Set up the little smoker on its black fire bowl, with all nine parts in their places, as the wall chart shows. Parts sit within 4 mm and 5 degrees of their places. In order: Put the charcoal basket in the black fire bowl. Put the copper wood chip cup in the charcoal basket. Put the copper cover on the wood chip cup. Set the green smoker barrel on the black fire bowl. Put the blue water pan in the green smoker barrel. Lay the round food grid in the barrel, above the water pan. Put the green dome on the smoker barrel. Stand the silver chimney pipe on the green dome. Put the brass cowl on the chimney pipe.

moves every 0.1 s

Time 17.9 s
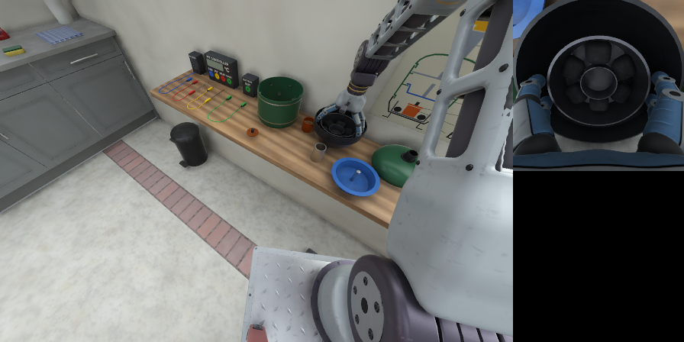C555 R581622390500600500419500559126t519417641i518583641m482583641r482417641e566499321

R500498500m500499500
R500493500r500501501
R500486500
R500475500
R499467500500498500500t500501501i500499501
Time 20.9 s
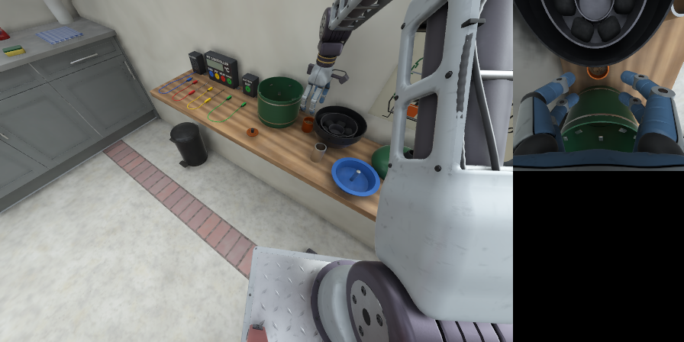C555 R556609409500600500441500419066t519459646i518541647m482541647r482459647e552503326

hold
hold
hold
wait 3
R501505500
R501510501
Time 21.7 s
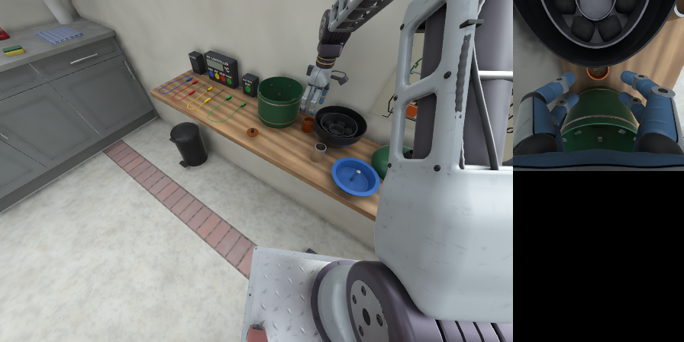C555 R556610409500600500441500419066t519459646i518541647m482541647r482459647e552503327

R501519500
R501526500500500501500
R501532500
R500532500
R500528499
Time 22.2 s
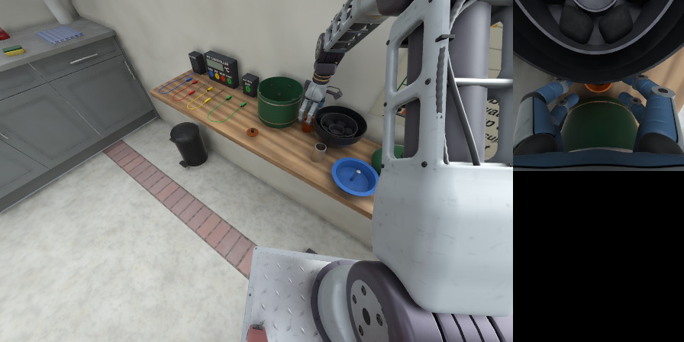C555 R556624409499600500441499419066t519459646i518541647m482541647r482459647e553509331

R500523500t500502500i500498500m500498500r500502500
R500516500t500505500i500495500m500495500r500505500
R500510500t500508500i500491500m500491500r500509500
Rt500510500i500489500m500489500r500511500
Rt500511500i500489500m500489500r500511500
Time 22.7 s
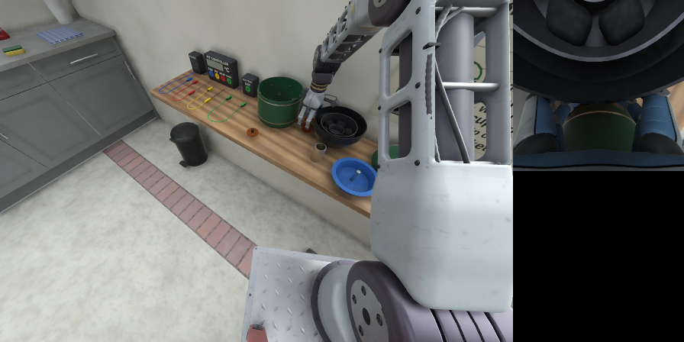C555 R556631409500600500441500419047t519469647i518531647m482531647r482468647e553513334

R500500500t500511500i500488500m500489500r500512500
Rt500505500i500496500r500508500
Rt500504498i500492497m500494498r500505498
Rt500510497i500483495m500489496r500510496
Rt500512496i500481494m500488495r500511495
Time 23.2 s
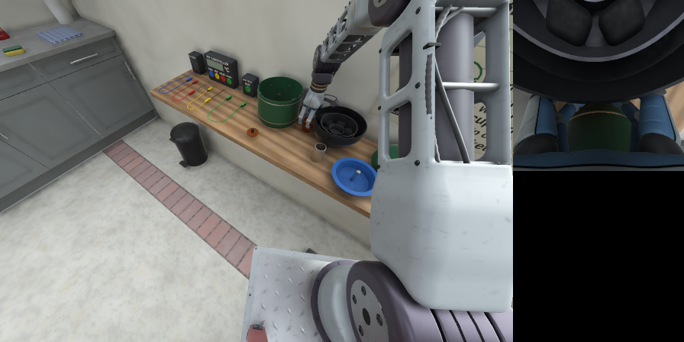C555 R556631409500600500441500419040t519472647i518528647m482521645r482478645e553513334

Rt500510497i500486496m500493497r500507497
Ri500486496m500495498r500506498
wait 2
R497496502
R494491503
R493484504
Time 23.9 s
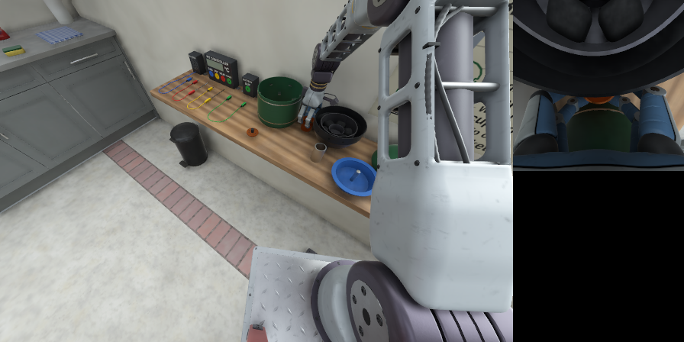C555 R555629409500600500441500419040t519472646i518528647m482521645r482478645e553512334

R494478503
R497467502t500511497i500483495m500493498r500508498
R499456500t500512496i500481494m500491497r500510497
R502448499t500514496i500479493m500489497r500512497
R503445499r500511497
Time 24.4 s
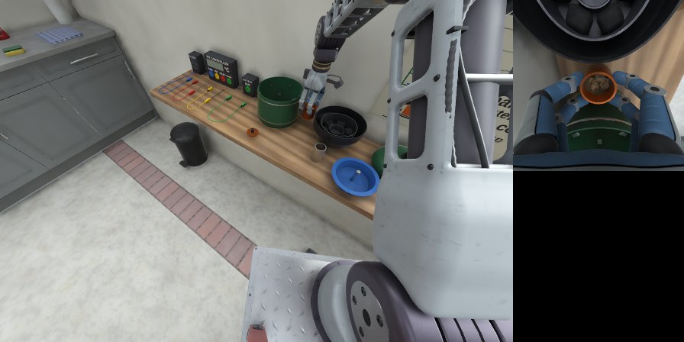C555 R553611410500600500441500419039t519472646i518528646m482521645r482479645e552504328

R504444497
R506445496
R509452494
R512463492
R518480487
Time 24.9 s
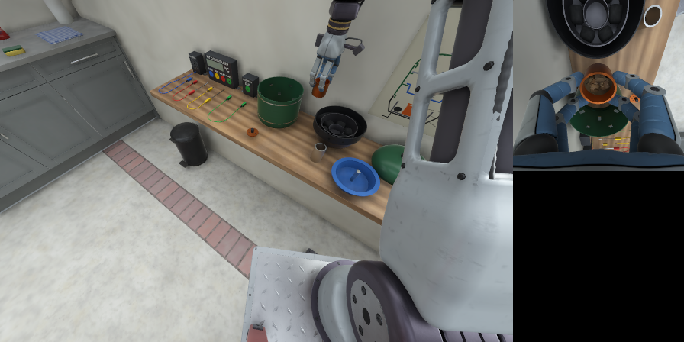C555 R557585407500600500441500419039t519472646i518528646m482520645r482479645e553495318

R525495483
R534508476
R539514472
R537520473
R530527478
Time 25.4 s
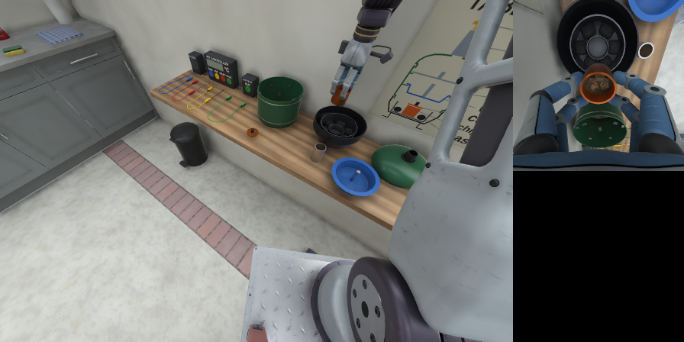C555 R574589395499600500441500419039t519472646i518528646m482520645r482479645e560489311

R521537485
R512545492
R504544497
R501537499
R500524499
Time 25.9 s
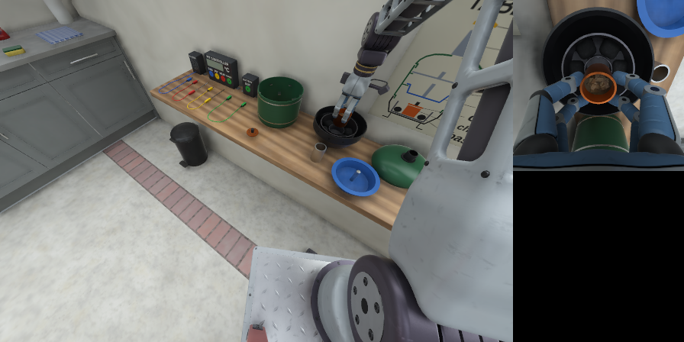C555 R580609391499600500441499419039t519472646i518528646m482520645r482479645e564494316

R500515500
R500506500
hold
hold
Rm501491497r501510497
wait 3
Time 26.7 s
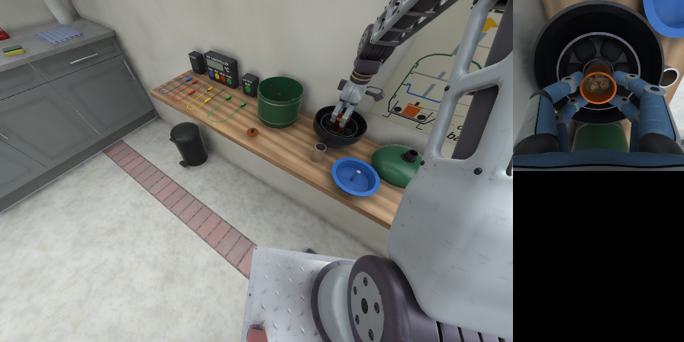C555 R580613391500600500441500419039t519472646i518528646m482520645r482479645e565496318

R500502500
R500505500
R500510499t499514495i501478492m501491497r501510497
R500512499
R500512500i501479493m501491498r501510498
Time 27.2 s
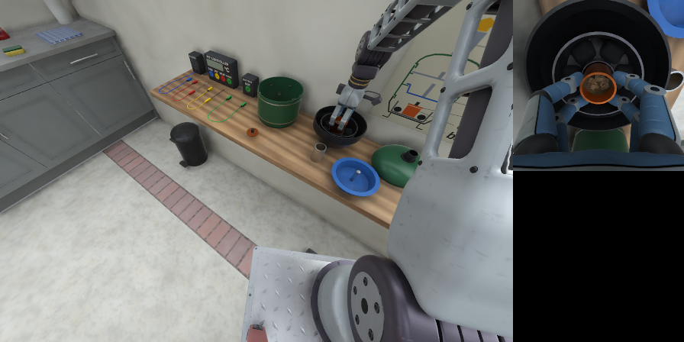C555 R580617391500600500441500419039t519472646i518527646m482520645r482479645e565497319

R500511500
R500509500
R500507500
R500505500
R500503500
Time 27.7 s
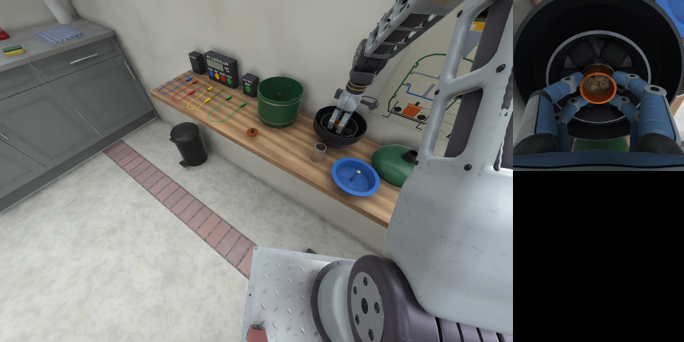C555 R580621391500600500441500419039t518472646i518527646m482521646r482479646e565499321

hold
hold
R500502500t500507498i500489497m500495498r500505498
Rt500501500i500499500m500499500r500501500
Rt500499500i500501500m500501500r500499500
hold
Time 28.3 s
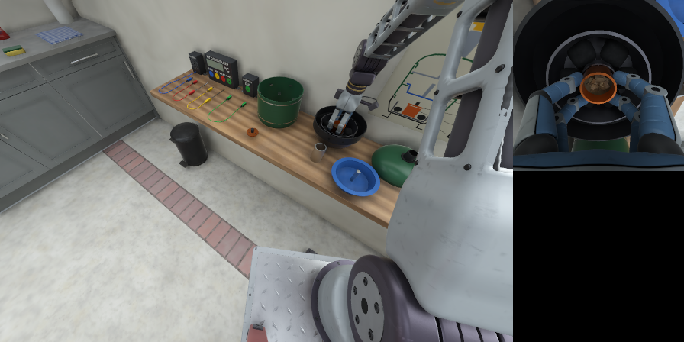C555 R580622391500600500441500419042t519471646i518529646m482522646r482478646e566499321

Rt500499500m500501500r500499500
Rt500499500i500501500m500501500r500499500
Rt500495500i500504500m500506500r500494500
Rt500490500i500509500m500514500r500485500
Rt500492500i500507500r500487500
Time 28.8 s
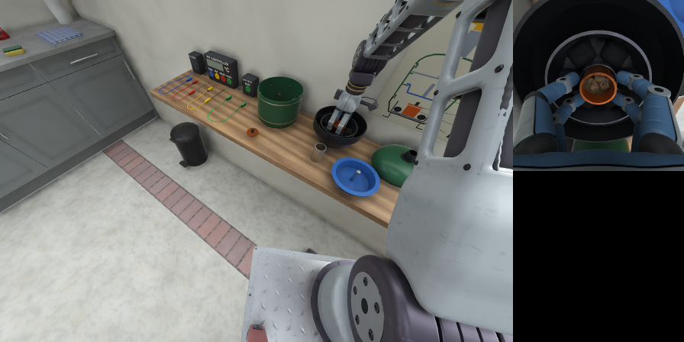C555 R580622391500600500441500419056t519463646i518535646m482531646r482468646e566499321

Rt500497500i500504500
R500499500
R500494500t500502501m500502501r500499501
R500486500
R500474500
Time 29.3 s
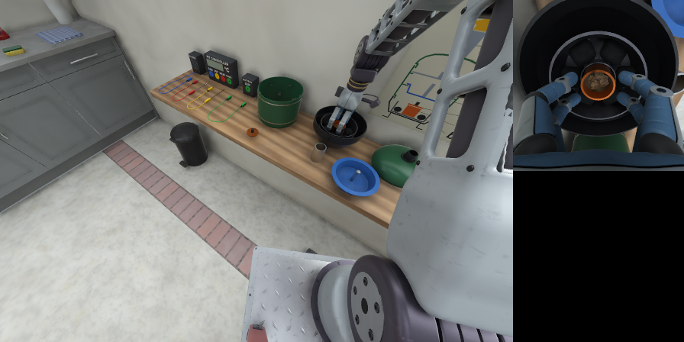C555 R580618391500600500441500419058t519463647i518537646m482537647r482463647e565498320

R499466500500501500500t500502500i500498500m500498500r500502500
R490467499500504500500t500505500i500495501m500495500r500505500
R479475498500508500500t500508500i500492501m500491500r500508500
R464485496501512500500t500510500i500490500m500489500r500510500
R454493495501516500500t500511500i500489500m500488500r500512500
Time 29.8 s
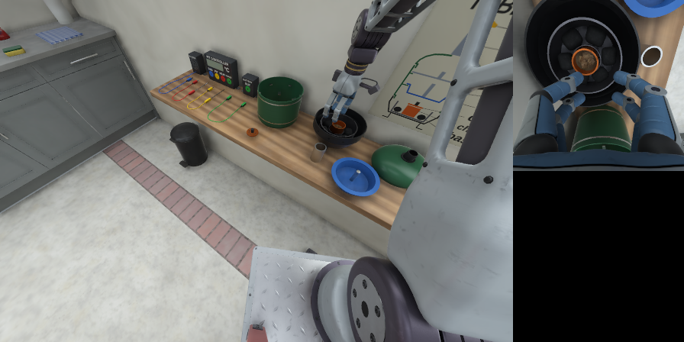C555 R569605390500600501431501428040t519473647i518528647m482528647r482471647e560491313

R451499495501519500500t500506500i500494500m500495500r500506500
R454502496501520500500t500505500i500494500m500495500r500505500
R457503496501520501500t500503499i500496499m500496499r500504499
R459504497501520501500t500508498i500489497m500489497r500511497
R461504498501520501500t500501500i500499500m500499500r500501500
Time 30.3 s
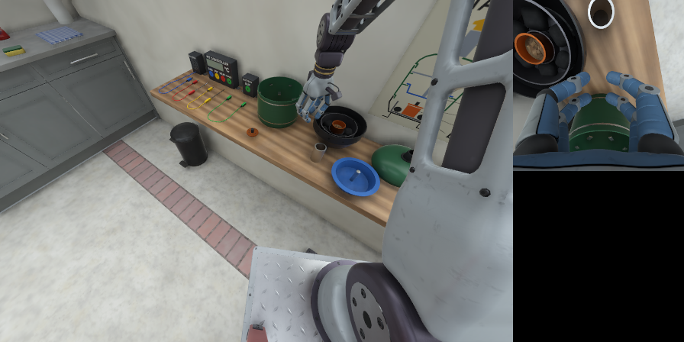C555 R546606388500600503410502457019t519482646i518517645m482517645r482482645e549488311

R461504500501519501500r500499501
R462504502501519501500t500497501
R462505503501520500500
R463505505501520500500
R463505508502520500500
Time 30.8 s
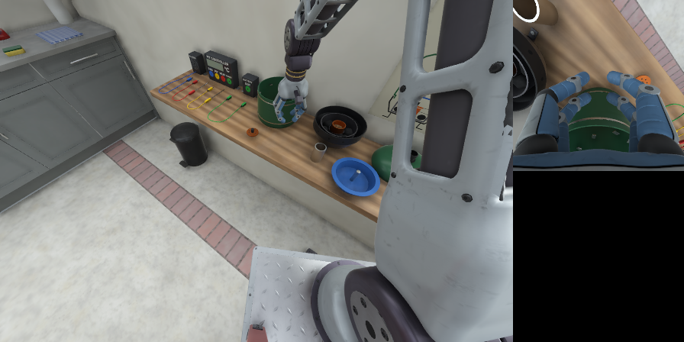C555 R527609389501600505400502491025t519480647i518520647m482521647r482480647e539490312

R464505511502520501500
R463505513501520501500
R463506517501520501500
R462509519501519500500
R463515521501519500500
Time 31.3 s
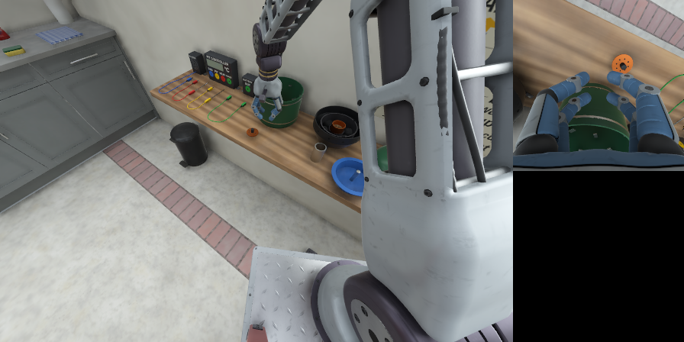C555 R508612398503600507403501526025t519480647i518521647m482521647r482480647e529497318

R464521520501519501500
R472527516502516501500
R481528510502512500500
R491523505501507500500
R496515502500504500500
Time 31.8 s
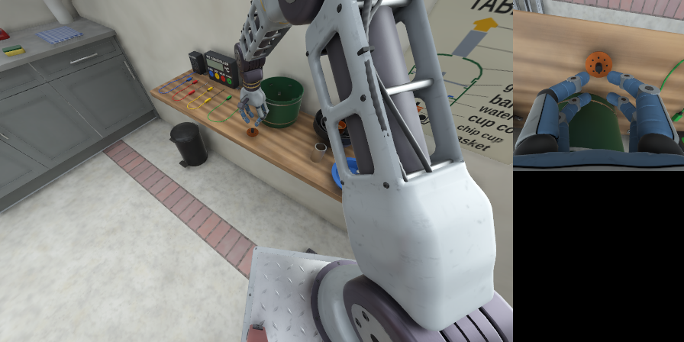C555 R497624404504600507412500547025t519480647i518521647m482521647r482480647e521509326

R500507500
hold
hold
R500500500
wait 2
R500502501
R500506501
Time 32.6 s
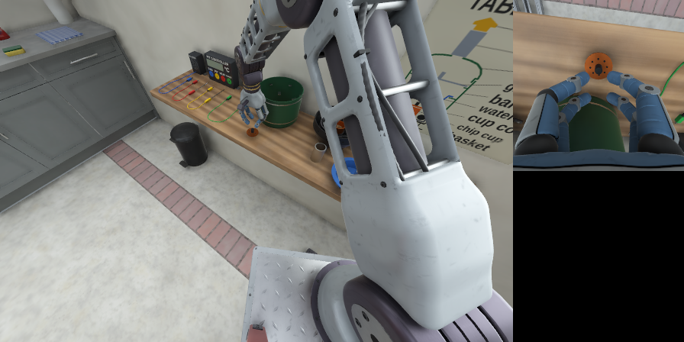C555 R497626404504600507412500548025t519480647i518521647m482521647r482480647e520510327

R500512502
R500515502501500501500
R501516501
R501514500500500500500t500502500i500498500m500498500r500502500
R500510500t500505500i500495500m500495500r500505500
